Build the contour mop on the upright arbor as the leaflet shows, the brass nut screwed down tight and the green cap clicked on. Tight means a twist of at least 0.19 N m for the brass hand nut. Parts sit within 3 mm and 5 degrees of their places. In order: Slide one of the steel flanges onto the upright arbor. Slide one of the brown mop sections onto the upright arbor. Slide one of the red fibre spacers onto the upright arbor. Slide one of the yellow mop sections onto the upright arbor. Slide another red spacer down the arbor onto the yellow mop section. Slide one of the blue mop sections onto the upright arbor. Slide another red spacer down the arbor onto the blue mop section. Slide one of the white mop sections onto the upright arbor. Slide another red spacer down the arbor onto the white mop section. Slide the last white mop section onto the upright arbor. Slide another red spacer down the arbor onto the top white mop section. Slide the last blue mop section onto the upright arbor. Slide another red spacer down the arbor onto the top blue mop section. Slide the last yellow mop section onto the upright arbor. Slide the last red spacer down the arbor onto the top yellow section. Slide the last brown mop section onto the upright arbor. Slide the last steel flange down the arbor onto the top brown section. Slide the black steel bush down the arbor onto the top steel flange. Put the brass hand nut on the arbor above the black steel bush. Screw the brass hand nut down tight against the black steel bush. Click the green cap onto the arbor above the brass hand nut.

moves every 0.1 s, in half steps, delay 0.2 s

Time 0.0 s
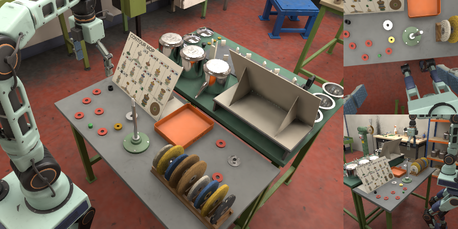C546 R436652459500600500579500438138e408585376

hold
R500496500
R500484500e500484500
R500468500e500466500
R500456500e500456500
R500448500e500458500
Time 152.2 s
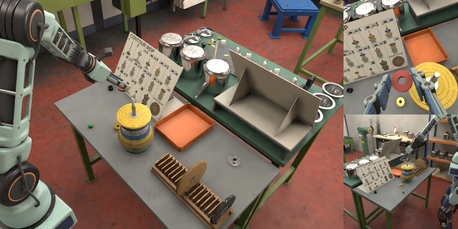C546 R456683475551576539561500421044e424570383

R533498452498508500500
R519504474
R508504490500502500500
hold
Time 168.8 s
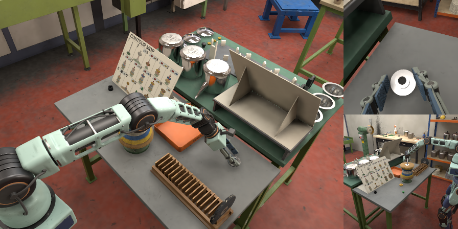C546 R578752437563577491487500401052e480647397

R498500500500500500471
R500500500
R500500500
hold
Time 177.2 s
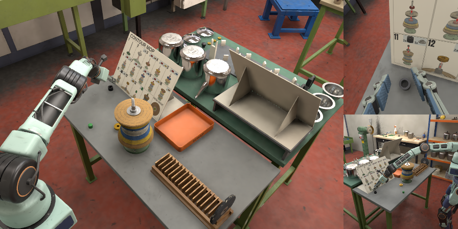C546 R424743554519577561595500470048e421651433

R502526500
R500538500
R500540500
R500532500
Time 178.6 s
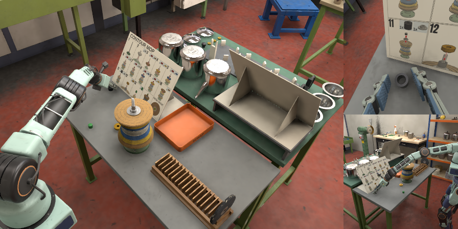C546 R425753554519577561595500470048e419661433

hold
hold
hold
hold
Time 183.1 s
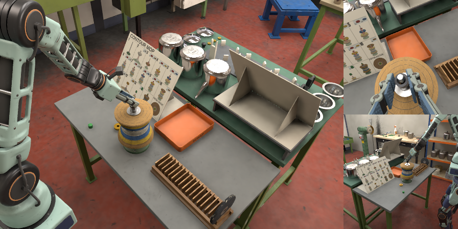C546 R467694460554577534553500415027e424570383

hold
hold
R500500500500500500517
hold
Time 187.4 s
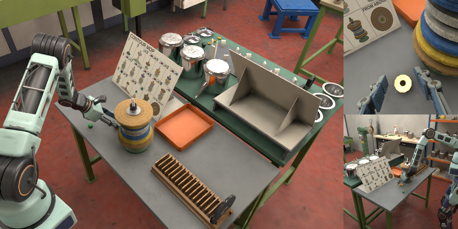C546 R444749483560576525538500408060e417617428

R500512500
hold
hold
R500500500500500500471
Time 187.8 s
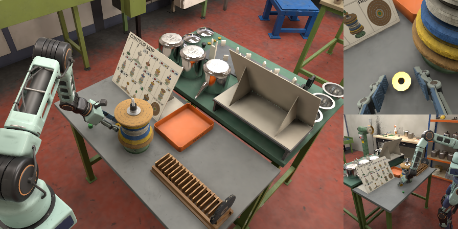C546 R444753483560576525538500408060e416621429

hold
hold
hold
hold
hold
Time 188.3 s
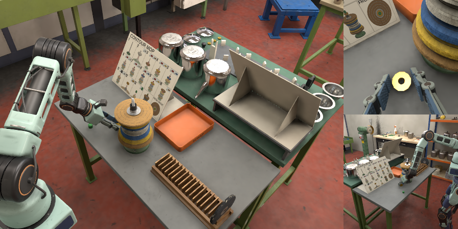C546 R444753483560576525538500408039e416621429

R500496500
R500480500
R500458500500498500490
R495442505496488501500
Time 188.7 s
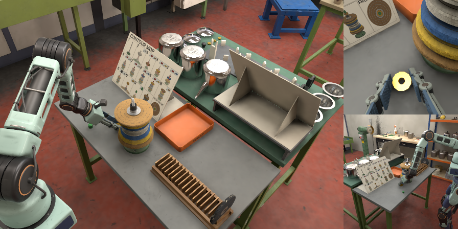C546 R444753483560576525538500408039e416621429

R490434512494476501500
R486422519492468502500e517430464
R486412519492466502500
R495406513492466502500
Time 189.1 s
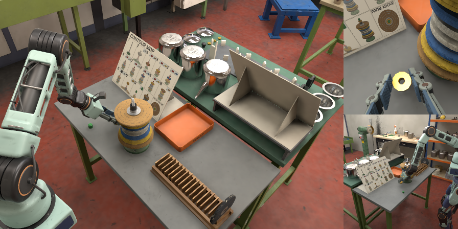C546 R443744484557577527545499410038e417611425

R499402506492464502500
R507404496492464502500
R512410491493464504500
R518414488493464504500
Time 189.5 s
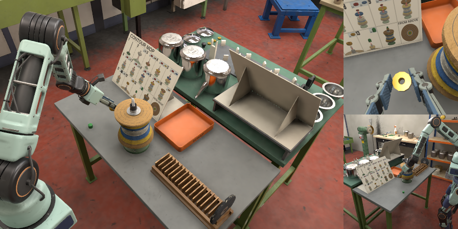C546 R441722487546580538569494428038e422593413

R525418483493464504500
R532422475495464503500
R536426468496464503500
R538434466497466505500
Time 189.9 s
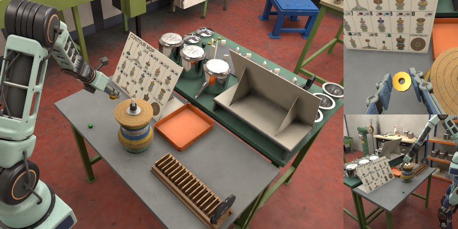C546 R444702484533583544586493450038e426578396

R540444465499468504500
R538454466503470505500e559490418
R534460466505472505500e559498420
R532466467505472505500e569510420
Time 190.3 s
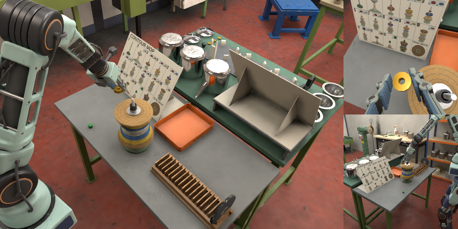C546 R452688477519585549596494474038e436570377

R535472464507470505500e580520414
R535474462511470506500e587534406
R536480458513470505500
R536488458513470505500
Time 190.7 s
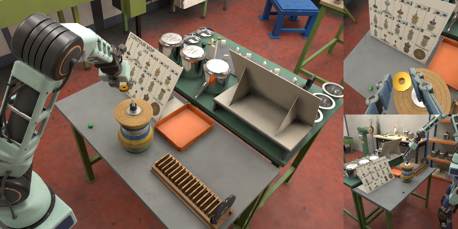C546 R460680469505583555600497496038e449571359

R532496467511474504500
R524502479509482502500
R510504490
R502502498500498502500
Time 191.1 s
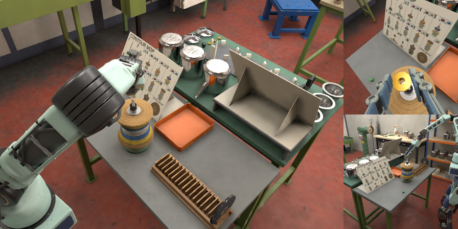C546 R467678460489578562598500518038e468584338

hold
R500500500500500500500
hold
R500506502
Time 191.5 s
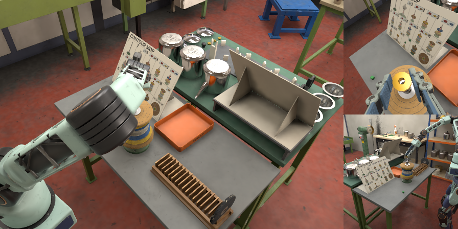C546 R468678459486577563598500521038e472589335

R499512504502500498500
R498516502
R498516500
R500518500
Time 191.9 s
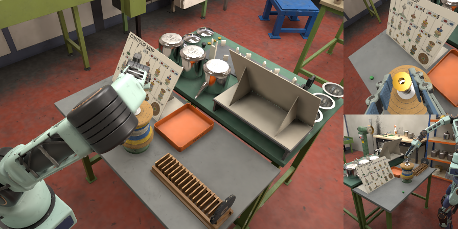C546 R468680459487577563598499522038e472589336

R500518500
R500520500
R500524498
R500530500
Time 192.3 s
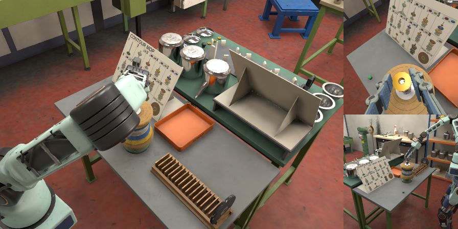C546 R468683460487576563598499521038e473589337

R500526500
R498516500
hold
hold
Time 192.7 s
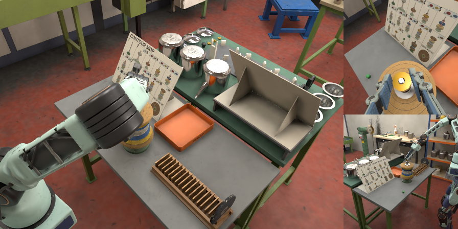C546 R468689459487576563598499522038e475591340

R500502500500500500515
hold
hold
hold
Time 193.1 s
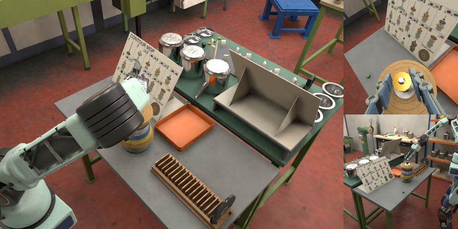C546 R468690459487576563598499521040e475591340

R500500500498500498500
R500500502491500498500
R500502502485500497500
R500502502479500496500
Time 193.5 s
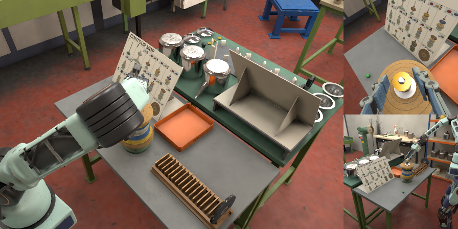C546 R468690459487577563598499521054e474590340

R500502502472500494500
R500502500468500492500
R498502500466500493500
R500502500468500492500
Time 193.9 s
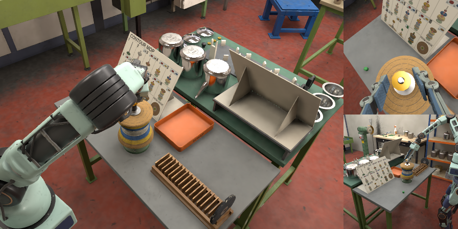C546 R468690460489584553598499522054e470586349

R502502502468502492500
R500502502466502493500
R500500502468500492500
R500500500470500494500
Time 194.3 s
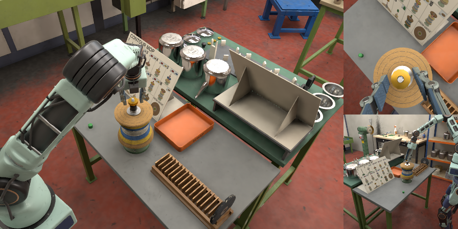C546 R468691460494596527598500522054e465583363

R500500498474500495500
R500502500483500495500
R500500500489500496500
hold
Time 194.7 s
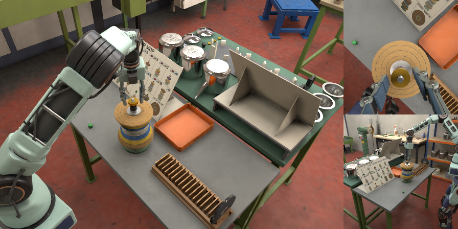C546 R468691460498600505598501522054e463586376

R500500500
hold
hold
R498498500
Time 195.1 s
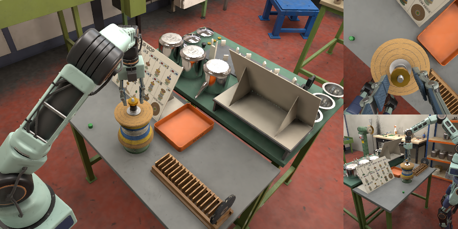C546 R468691460500600500598500522054e462587379

R498496502500500500476
hold
hold
hold
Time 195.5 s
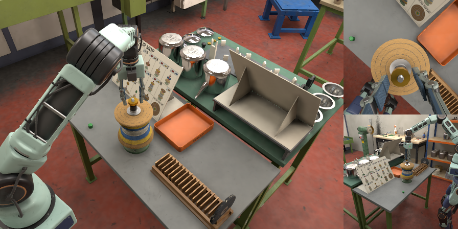C546 R468690460500600500598500521053e462587379

hold
hold
hold
R502502500
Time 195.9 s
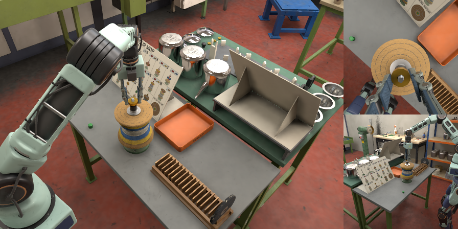C546 R468690460500600500598500522039e462587379

R502504500
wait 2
R502504500500546500500e493494504
R502504500500592500500
R502504500500610500500
R502504500500610500500
R502504500500610500500e472488512
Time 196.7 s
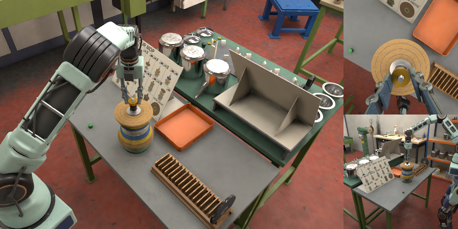C546 R468690460500600500600500498038e459585380

R502504500500608500500
R502504498500610500500
R502504498500608500500
R502504498500612500500e476490513
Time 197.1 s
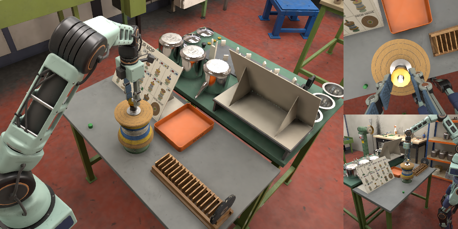C546 R468690460500600500566500425038e452582382

R502504498500610500500
R502504498500610500500
R502504498500610500500
R502504498500610500500
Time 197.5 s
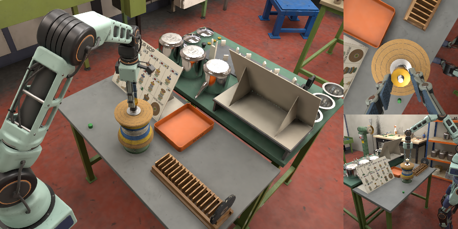C546 R468690460500600500490500401038e447580385

R502504498500610500500e478496511
R502504498500608498500
R504504497498602498500
R504504497498564500500
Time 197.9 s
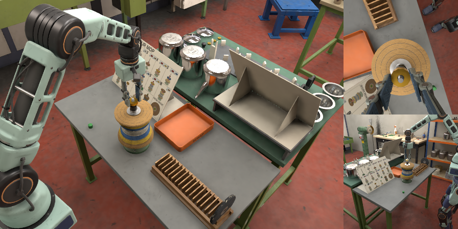C546 R468690460500600501414500449038e441578388

R504502497500524500500
hold
hold
R502502498498498498515
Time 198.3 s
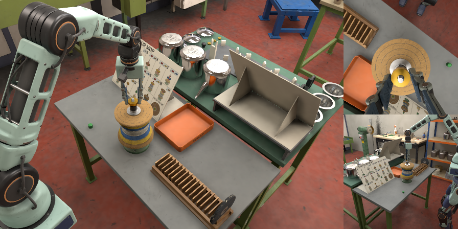C546 R468690460500600500400500496038e437578390

R502502498500498498510
R502502500
hold
R500500500498492500500
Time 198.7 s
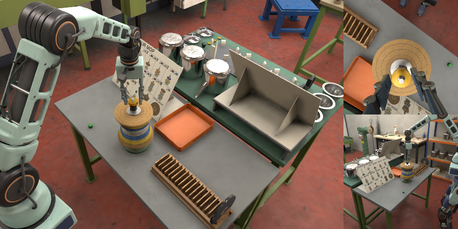C546 R468691460500600500400500496049e437578390

R498500500498456500500
R498500500500418500500e524504487
R500500500500398502500
R502500500500396502500
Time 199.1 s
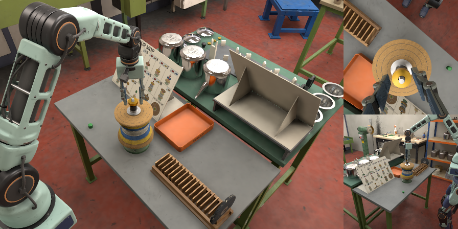C546 R468691460500600500402500482049e438578390

R500500500500394500500
R498500500500398500500
R498500500500398500500
R500500502500396500500e530510488
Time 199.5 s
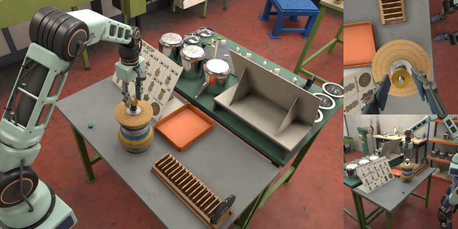C546 R468691460500600500443500418049e443579386

R500500500500396500500
R500500500500396500500
R500500500498396500500
R500500500498398500500e532516489
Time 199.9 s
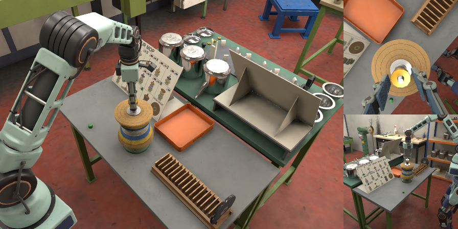C546 R468690460500600500518500402049e449581384

R500500502500396500500
R500500500500394500500
R498500500500396500500
R500500500500398500500e532520487
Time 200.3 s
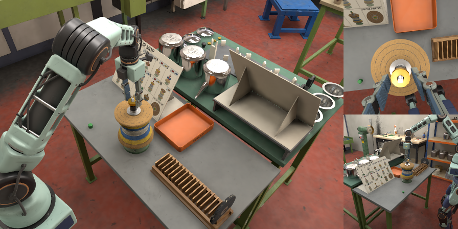C546 R468690460500600500583500444049e455584381

R500500500500398500500
R500500502500398500500
R498500500500398500500
R500500500500396500500e533526491
